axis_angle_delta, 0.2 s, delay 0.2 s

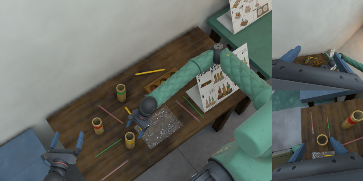R 559 236 232, -5 50 -86, 100 10 0, 82. L 588 553 606, 69 -72 -7, -66 -67 34, 110. Base. Camera 27 617 1876, 39 -29 -87, -60 -80 0

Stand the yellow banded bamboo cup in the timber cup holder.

right position: 1.3 -0.4 -3.4; rotation: -0.01 0.02 1.00 9.1
left position: 0.0 0.0 0.0; rotation: -0.94 0.18 -0.29 0.1
base: 0.0 0.0 0.0
